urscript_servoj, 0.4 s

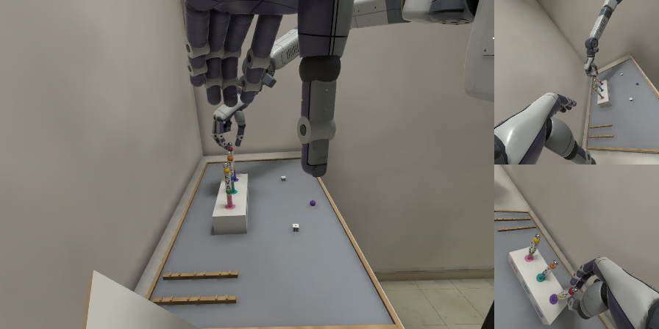R joints 100 68 -123 102 77 -30 18, 559 -337 186, 0 0 -100, 92 39 0, 21, tips 15 29 124, 24 64 125, 6 65 126, -10 40 66, -22 39 59. L joints 42 49 -24 120 88 -75 -15, 479 151 363, 11 -23 -97, -40 88 -26, 96, tips 15 12 123, 21 -106 124, 4 -106 125, -13 -107 122, -28 -104 102. Torso joints 851. Base. Camera 493 349 408, 3 -92 -39, -100 -1 -7
servoj([1.7391, 1.1837, -2.1489, 1.7715, 1.3451, -0.5180, 0.3167]) # right
rq_move(200) # right
set_thumb([0.015, 0.029, 0.124]) # right
set_index([0.024, 0.064, 0.125]) # right
set_middle([0.006, 0.065, 0.126]) # right
set_ring([-0.010, 0.040, 0.066]) # right
set_little([-0.022, 0.039, 0.059]) # right
servoj([0.7378, 0.8542, -0.4123, 2.0877, 1.5365, -1.3174, -0.2628]) # left
rq_move(0) # left
set_thumb([0.015, 0.012, 0.123]) # left
set_index([0.021, -0.106, 0.124]) # left
set_middle([0.004, -0.106, 0.125]) # left
set_ring([-0.013, -0.107, 0.122]) # left
set_little([-0.028, -0.104, 0.102]) # left
set_torso([0.851])
set_base([0.000, 0.000, 0.0000])

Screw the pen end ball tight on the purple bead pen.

servoj([1.5794, 1.1636, -1.9417, 1.5830, 1.9924, -0.6569, -0.6959]) # right
set_thumb([0.015, 0.028, 0.124]) # right
set_index([0.024, 0.065, 0.125]) # right
set_little([-0.021, 0.039, 0.059]) # right
set_base([0.000, 0.000, -0.0001])
